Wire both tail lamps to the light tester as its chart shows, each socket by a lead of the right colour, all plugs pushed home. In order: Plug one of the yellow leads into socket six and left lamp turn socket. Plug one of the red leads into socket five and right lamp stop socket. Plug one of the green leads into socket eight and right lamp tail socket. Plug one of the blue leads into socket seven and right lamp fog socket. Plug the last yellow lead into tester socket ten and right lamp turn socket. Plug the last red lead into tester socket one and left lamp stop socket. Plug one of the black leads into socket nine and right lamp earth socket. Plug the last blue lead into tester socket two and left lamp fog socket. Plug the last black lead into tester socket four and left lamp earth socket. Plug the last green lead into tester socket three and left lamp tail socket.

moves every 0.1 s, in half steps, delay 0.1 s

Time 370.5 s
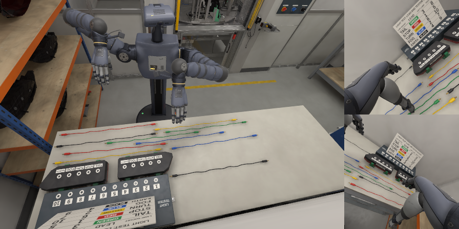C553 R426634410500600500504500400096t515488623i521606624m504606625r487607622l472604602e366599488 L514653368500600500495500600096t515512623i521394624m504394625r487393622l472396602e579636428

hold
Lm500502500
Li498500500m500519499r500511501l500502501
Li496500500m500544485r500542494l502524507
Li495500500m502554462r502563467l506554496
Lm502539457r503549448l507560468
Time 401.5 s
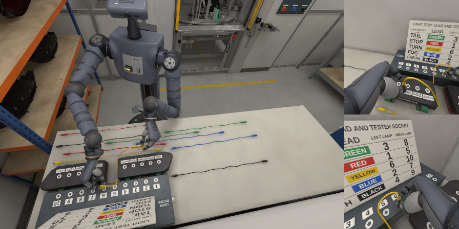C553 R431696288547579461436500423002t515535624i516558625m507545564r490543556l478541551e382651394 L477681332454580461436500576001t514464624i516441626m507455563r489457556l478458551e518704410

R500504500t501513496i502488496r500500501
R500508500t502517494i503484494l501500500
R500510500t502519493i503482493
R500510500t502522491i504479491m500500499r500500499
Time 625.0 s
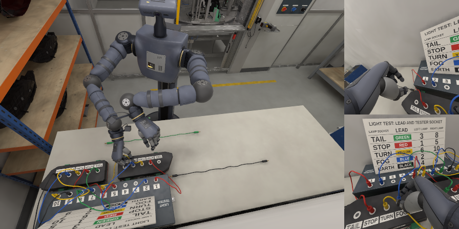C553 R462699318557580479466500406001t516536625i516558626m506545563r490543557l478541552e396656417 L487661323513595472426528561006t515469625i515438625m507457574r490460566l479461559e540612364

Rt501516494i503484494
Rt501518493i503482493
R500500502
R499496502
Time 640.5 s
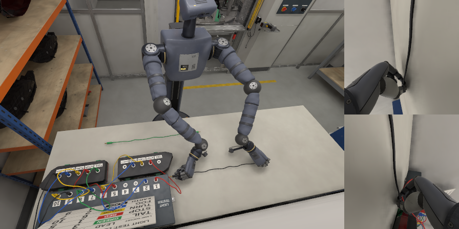C553 R523724310421559483518496402000t514536624i516559626m506543571r490540563l479539557e498653378 L657724334580559512482504598000t514463624i515440626m507456571r490460563l479461557e629649416

Rm500500497r500500497l500500498 Li503515495m500500497l500500498
Rm500500497r500500497l500500498 Lm500500497r500500497l500500498
Lm500500497l500500498
R500506502t502514495i503481493m500500497r500501497l500501498 L500506502t502486495i503518493m500500497r500499497l500499498
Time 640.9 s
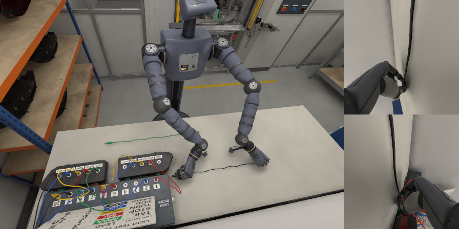C553 R523724310421559483518496402000t514536624i516559626m507544568r490540560l479540554e498653378 L657724334580559512482504598000t514463624i516440626m507456568r490460560l479461554e629649416

R500502502t502515495m500500497l500501498 L500502502t502485495i503519493m500500497l500499498
R500490502i503480493m500500497l500501498 L499490502t502484494m500500497r500499498e506484501
R502472501m500501497r499501499l500501498 L498472500i503519493m500499498r500499498l500499499e510472500
R506450501501500496500t502514496i503484494r499501499e487460487 L496452499499498502500t502488496i502514495m500499498l500499499e516464498
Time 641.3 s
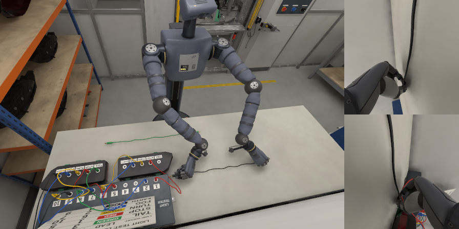C553 R523723310421559484518497402000t514536624i516557626m507544565r490541557l478541552e498652377 L657723334580559512482503598000t514463624i516441626m507456564r490459557l478459552e630648416

R509436504502500491500t502509497i502489496e478448483 L489436498494494508500t502493498i502509497r499499499
R511426504505498485500i502491497r500501499e463440482 L487426495487490513500r499498500
R513420501507498478500t501509497i501492497 L486420493481486517500m500500501
R512418499510498471500i501491497r500501500 L486418493480484521500i501509497r500499500
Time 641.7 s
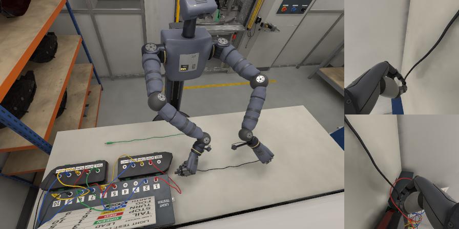C553 R526709311427566484519497402002t514535624i516557626m507545563r490542556l478542551e492642374 L654709333575566512477509597001t515464624i516441626m507455562r490457556l478458551e634639417

R512418499509498469500t501508498i501491497 L484418493479482523500
R512416499509498469500t502510497i502489496 L484416493477482524500
R515416501510496471500t501508498i501491497 L484416493477482524500
R516418500510496471500t501510497e461454501 L482418492479482523500e508460506
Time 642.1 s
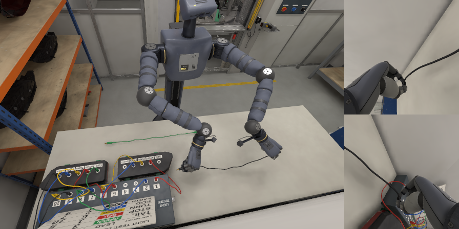C553 R529691311444582488520499402002t514534624i516557626m507545563r490543556l478542551e480631371 L650691331560579508462520590001t515464624i516441626m507455563r490457556l478458551e640630420

R518422500509498469500t501509497e469458501 L477422489479482523500e500462502
R522424499509498469500t501510497 L472424486478482521500e498472500
R525426500510498471500t501509498 L468426487478480521500e496476501
R525428500510496471500l500500501 L468428487479482523500e493476496
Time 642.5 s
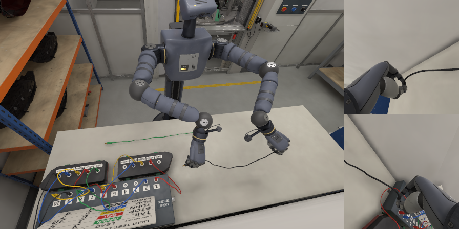C553 R535674311465593493523501403002t514535624i516557626m507545563r490543556l478542551e473622372 L644674328545589501446526580001t515464624i516441626m507455563r490457556l478458551e641623421

R523430501508496473500m500500501 L470432486478484521500e493476497
R518442500507498478500 L475442489482486519500e493480497
R513460501505500485500 L482460494489490513500e493486496
R508478500502500489500 L491478496493494506500
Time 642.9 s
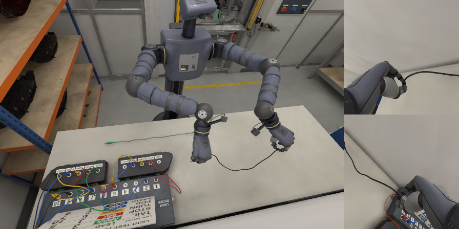C553 R540661311482598498525502403002t514534625i516557626m507545564r490543556l478542552e470618373 L637661326531595492433527569001t515464624i516441626m507455563r490457556l478458551e640617421

R504492499
hold
R500500500 L500500500
Lt500491497
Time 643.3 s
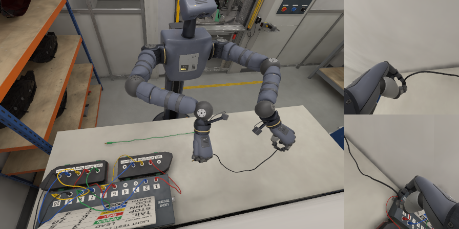C553 R541659311486599498525502403002t514534625i516557626m507545564r490543556l478542552e469617373 L637659325529595491431528567001t515464624i516441626m507455563r490457556l478458551e639617421

B500500499
B498500495
B494500486
B490500476
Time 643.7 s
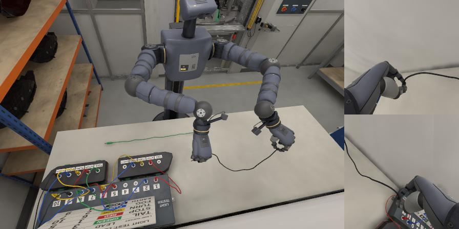C553 R539659311485599498524502403002t514534625i516557626m507545564r490543556l478542552e469617373 L635659324529595491432528568001t514464624i516441626m507455563r490457556l478458551e639617420

R495498503 L495496503 B486500467
R493498504 B482501459
L494496501 B479501451
R496498501 B476501444
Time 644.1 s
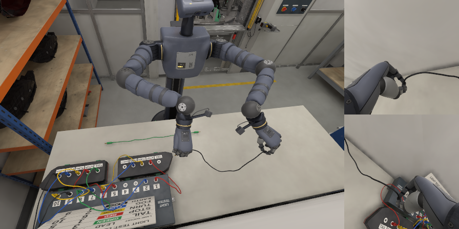C553 R518659318485599500513502401002t514534625i516557626m507545564r490543556l478542552e457617385 L615659320528595488440528575001t514464624i516441626m507455563r490457556l478458551e630617416

B473502438
R499498502 B471502432
L497498503 B469502429
B467502425
